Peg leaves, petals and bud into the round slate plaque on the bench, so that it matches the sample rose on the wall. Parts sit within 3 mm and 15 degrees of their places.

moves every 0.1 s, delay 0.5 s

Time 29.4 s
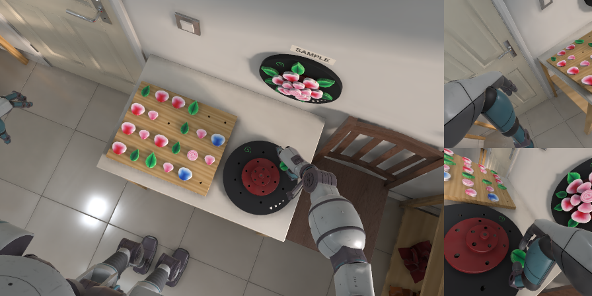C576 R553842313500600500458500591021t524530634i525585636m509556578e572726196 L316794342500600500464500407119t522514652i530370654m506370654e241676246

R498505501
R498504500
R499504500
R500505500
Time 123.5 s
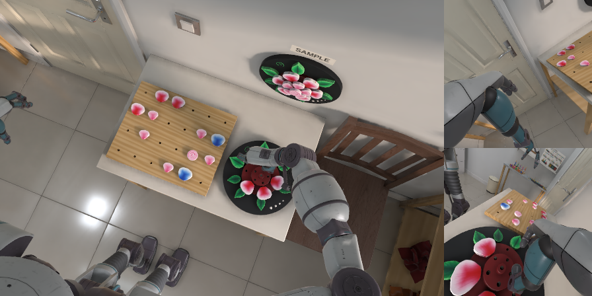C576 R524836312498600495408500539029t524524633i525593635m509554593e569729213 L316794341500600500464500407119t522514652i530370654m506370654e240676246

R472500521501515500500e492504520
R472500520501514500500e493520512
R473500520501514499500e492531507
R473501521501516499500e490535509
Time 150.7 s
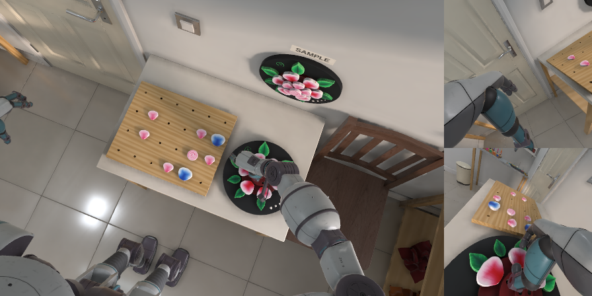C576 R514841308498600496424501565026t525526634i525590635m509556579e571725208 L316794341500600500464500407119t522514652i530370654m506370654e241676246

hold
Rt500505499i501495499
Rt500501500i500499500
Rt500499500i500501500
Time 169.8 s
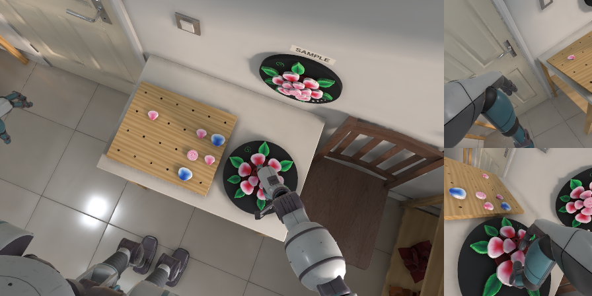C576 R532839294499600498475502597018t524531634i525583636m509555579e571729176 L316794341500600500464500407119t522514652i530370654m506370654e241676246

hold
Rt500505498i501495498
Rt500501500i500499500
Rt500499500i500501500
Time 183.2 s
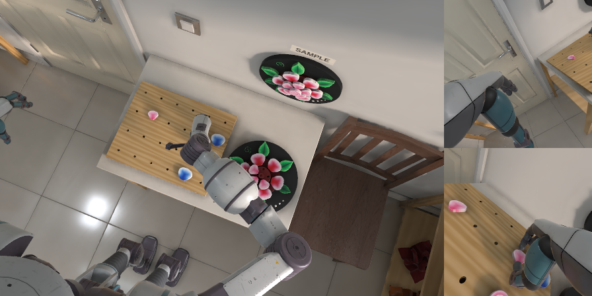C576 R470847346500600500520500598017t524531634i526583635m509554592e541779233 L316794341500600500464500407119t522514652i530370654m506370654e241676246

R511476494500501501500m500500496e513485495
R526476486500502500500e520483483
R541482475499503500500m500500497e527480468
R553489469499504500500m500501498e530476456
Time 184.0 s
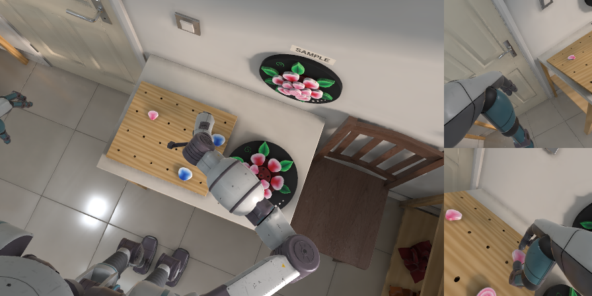C576 R475835343500600500522500598017t525531634i525583635m509554582e547773230 L315794342500600500464500407119t522514652i530370654m506370654e241676246

R557502467499504500500e516470454
R551503470499504500500e512473460
R543505475500503500500e508478468
R530507483500502500500e505486479
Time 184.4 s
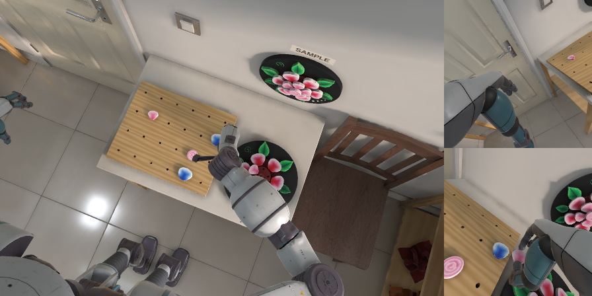C576 R496832331500600500527500596017t525531634i525583635m509555580e559763210 L316794341500600500464500407119t522514652i530370654m506370654e241676246

R517511490
R507508497500501500500
R502504500
hold
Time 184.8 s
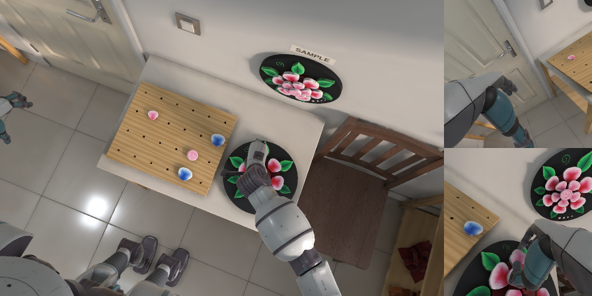C576 R521833317500600500533500594018t525531634i525583635m509555579e566750190 L315794341500600500464500407119t522514652i530370654m506370654e240676246

hold
hold
R500500500
R500502501499499500500
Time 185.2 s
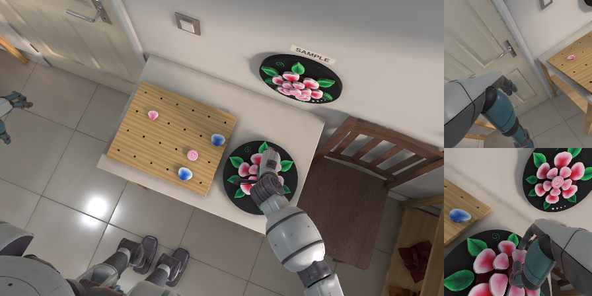C576 R532837310499600500536500593018t525531634i525583635m509555579e567747184 L316794341500600500464500407119t522514652i530370654m506370654e241676246

R501504501
R501504501500499500500
R500503500500499500500
R500504500
R500505500
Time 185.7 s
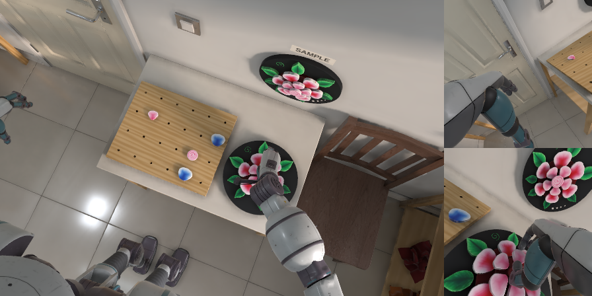C576 R532837310500600500536500593018t525531634i525583635m509555579e567747184 L316794341500600500464500407119t522514652i530370654m506370654e241676246

R500505500
R500504500
hold
hold
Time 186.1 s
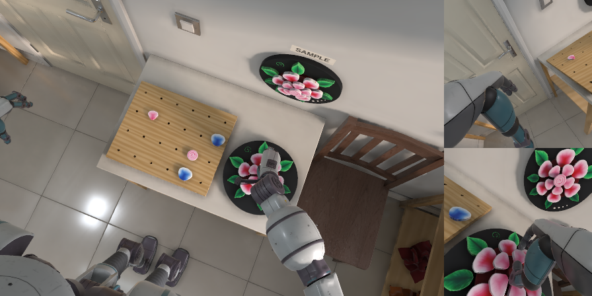C576 R532838311499600499535501594018t525531634i525583635m509555579e567747185 L316794341500600500464500407119t522514652i530370654m506370654e241676246

hold
Rt500503499i501496499
R500499500t500499500i500499500
Ri500501500
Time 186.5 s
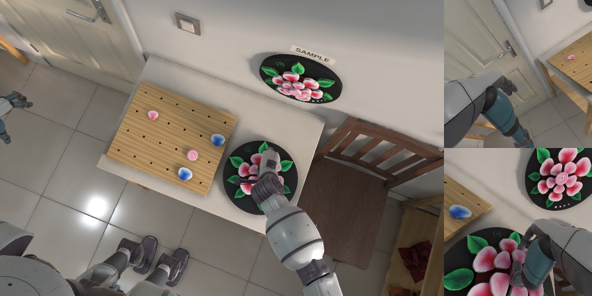C576 R532840311499600499535501594018t525531634i525583635m509555579e567748185 L316794341500600500464500407119t522514652i530370654m506370654e241676246

Rt500499500
Rt500498500i500503500m500500501
Rt500497500i500504500m500499507
Rt500498500m500498509
Rm500499509
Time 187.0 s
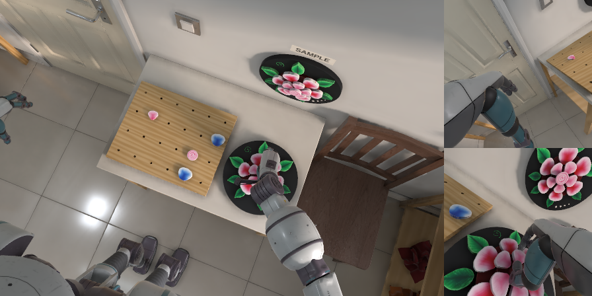C576 R532840311499600499535501594018t525531634i526583636m509555579e567748185 L316794341500600500464500407119t522514652i530370654m506370654e241676246

R498497501m500500507
R494492502
R482490508500499500500
R465492517500498500500m500500501
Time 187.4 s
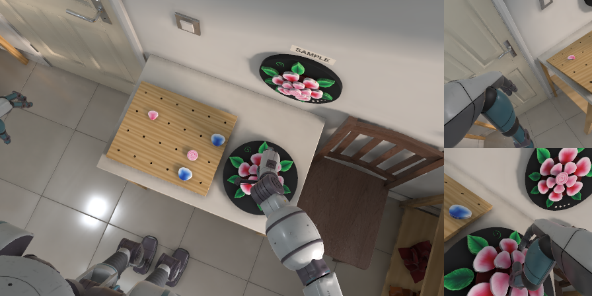C576 R532840311499600499535501594020t525529634i526585636m509555580e567748185 L316794341500600500464500407119t522514652i530370654m506370654e241676246

R451495525500497500500e491522533
R443497529500497500500e487527541
R440498530500497500500e483530545
R439501529500497500500e480532546
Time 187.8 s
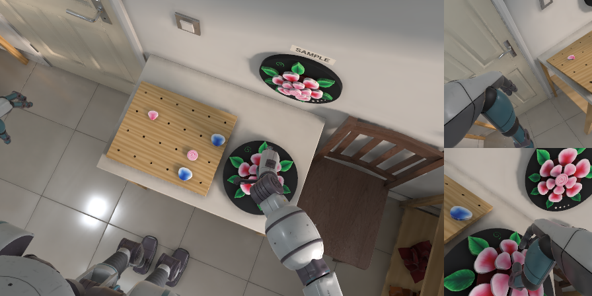C576 R531839311499600499534501594022t524528634i525588636m509554591e567748185 L316794341500600500464500407119t522514652i530370654m506370654e241676246

R440499530500497500500e477529547
R440499529500497500500e474527548
R439499530500497500500e471525548
R439500529500497500500e468524548
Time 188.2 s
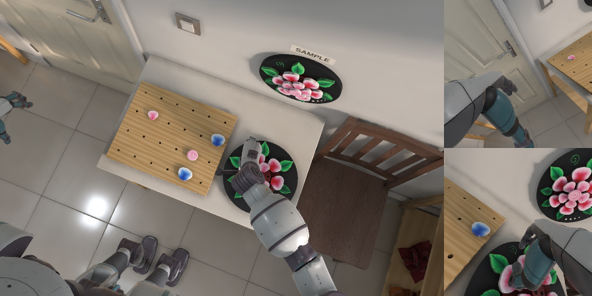C576 R513836320499600500531501595022t524528634i525588636m509554592e563757198 L316794341500600500464500407119t522514652i530370654m506370654e240676246

R439499530501497500500e465521547
R439500529501497500500e463519546
R440499529501497500500e461516546
R440500528500497500500e459514544
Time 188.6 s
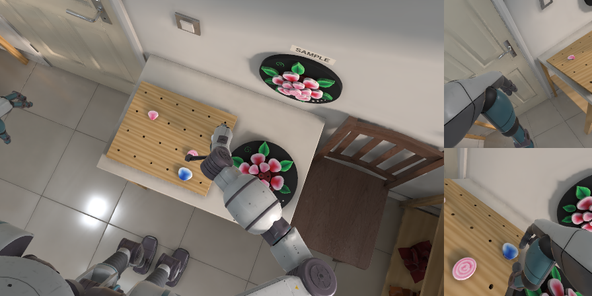C576 R486836333499600499527501596022t524528634i525588636m509554592e553769218 L316794341500600500464500407119t522514652i530370654m506370654e241676246

R441500529501497500500e457511542
R442501529501497500500e456508539
R447504525501497500500e458507533
R456507520501497500500e464506526
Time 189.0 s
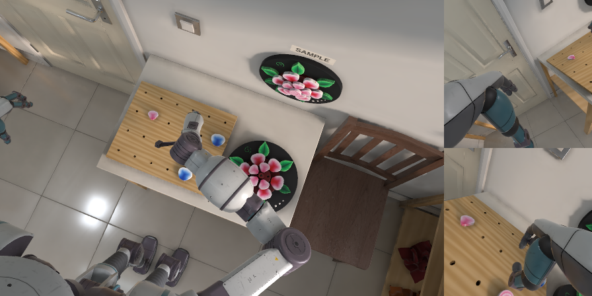C576 R463836344499600499523501597022t525528634i525588636m509554592e538779239 L316794342500600500464500407119t522514652i530370654m506370654e241676246

R470510514
R485511507
R496509503
hold
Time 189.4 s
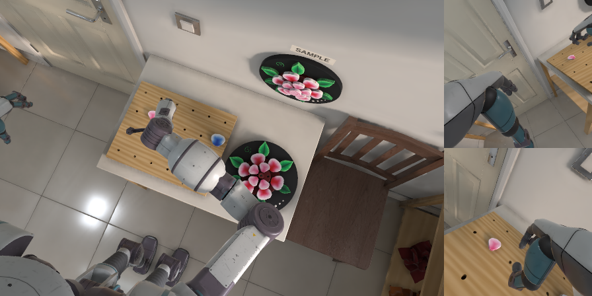C576 R435836358499600499518501598022t525528634i525588636m509554592e519784257 L316794341500600500464500407119t522514652i530370654m506370654e241676246

R501502500500500500500
R500500499
hold
R500503500
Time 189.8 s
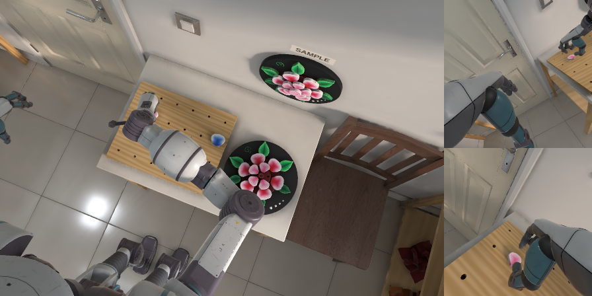C576 R420840364500600500515501599022t525528634i525588636m509554592e507786265 L315794342500600500464500407119t522514652i530370654m506370654e241676246

R501509501
R501512501
R501512501
R500509501
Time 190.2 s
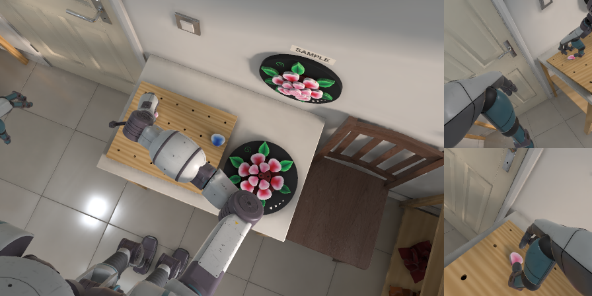C576 R420841364499600500515500599022t525528634i525588636m509554592e507786265 L316794341500600500464500407119t522514652i530370654m506370654e241676246

R500506500
R500502500
hold
hold
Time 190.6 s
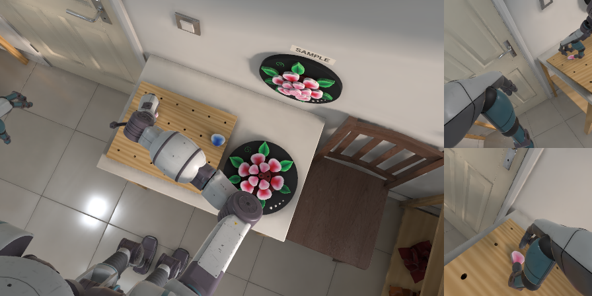C576 R420844364499600500515500599022t525528634i525588636m509554592e506788264 L316794341500600500464500407119t522514652i530370654m506370654e241676246

Rt500504500i500496500
Rt499506500i500495500
Ri500495500
Ri501495500
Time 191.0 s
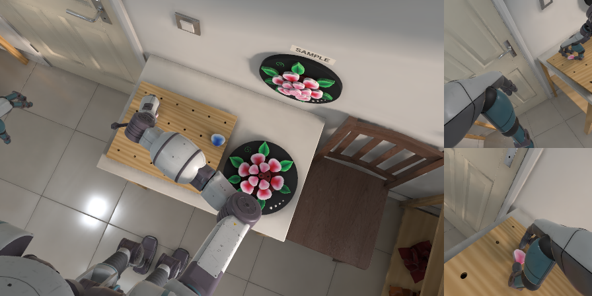C576 R420847365499600500515500599022t525528634i525588636m509554592e506789264 L316794341500600500464500407119t522514652i530370654m506370654e241676246

Rt500499499i500498499
Rt501502498i501495498m500500498
Rt501505497i501494496m500499496
Rt501506498i501494497
R500498500t500507498i501492497m500500496
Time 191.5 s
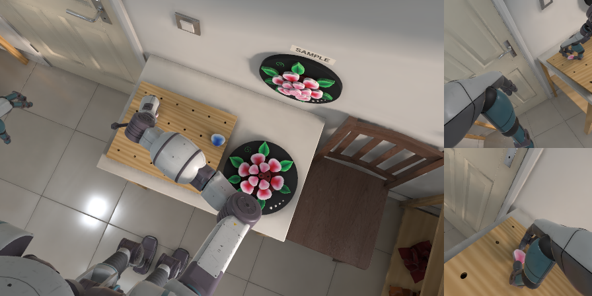C576 R421847365499600500515500599017t524532634i525584636m509554592e506789263 L316794341500600500464500407119t522514652i530370654m506370654e241676246

R500495500m500500496
R500490500m500500496
R500485500m500500496e503492506
R505479498499502499500
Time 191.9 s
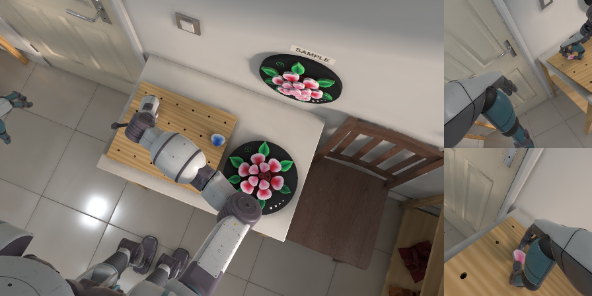C576 R421847365499600500515500599017t524531633i526583635m509553590e506789263 L316794341500600500464500407119t522514652i530370654m506370654e241676246

R512475494499505500500m500500496
R526477486500510500500
R543481476500515500500e526499480
R555489469499519500500m500502498e531501472
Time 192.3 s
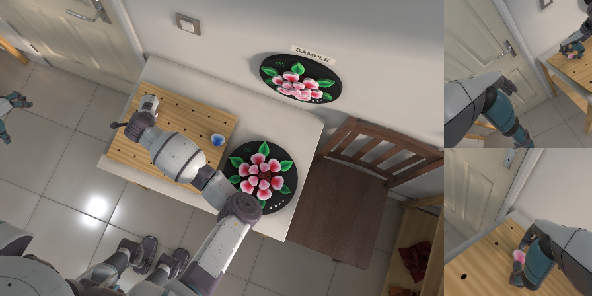C576 R420844365499600500515500599017t524531634i526583635m509553585e506788264 L316794341500600500464500407119t522514652i530370654m506370654e241676246

R560495467499521500500e530503467
R561500467499522499500e528503465
R561500467499523499500e527501464
R561501467499523499500e526500464
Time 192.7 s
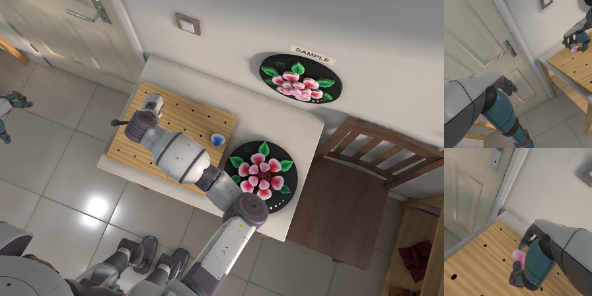C576 R429834361500600500526500597017t524531634i526583635m509553581e511786263 L315794342500600500464500407119t522514652i530370654m506370654e241676246

R561501466499522499500e525499464
R561501466499522499500e523497464
R562500467499522499500e522495464
R562500467499522499500e521493464
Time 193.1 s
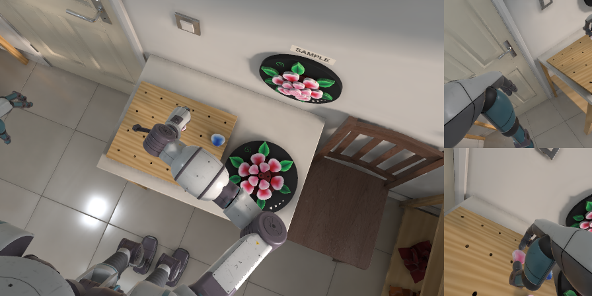C576 R454832347499600500554500584018t524531634i526583635m509555579e524786249 L316794341500600500464500407119t522514652i530370654m506370654e241676246

R561501466499522499500e520493464
R561500466499523499500e519491465
R561501466499523499500e517489465
R561500467499522499500e516488466
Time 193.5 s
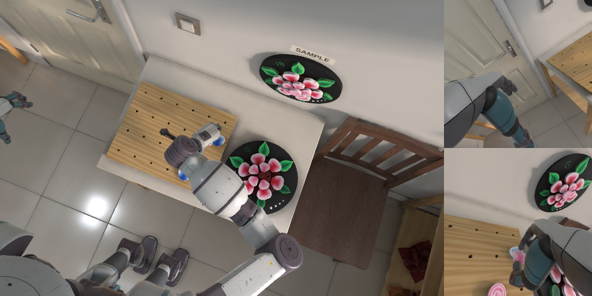C576 R480831333499600500579501562018t524531634i526583635m509555579e536786232 L316794341500600500464500407119t522514652i530370654m506370654e241676246

R560501467499522499500e515488468
R555504469499520499500e513489471
R546505475499516499500e510490477
R534507483499512499500
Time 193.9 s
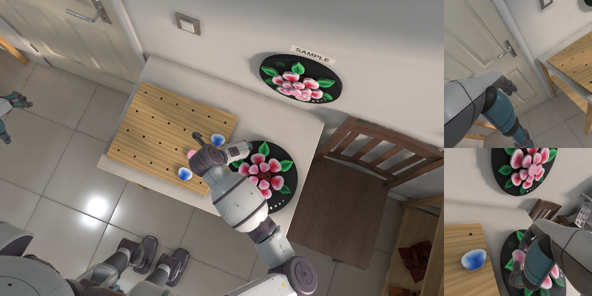C576 R506831319499600500594501533018t524531634i526583635m509555579e545783216 L316794341500600500464500407119t522514652i530370654m506370654e241676246

R518511490499507499500
R508509496500503499500
hold
hold
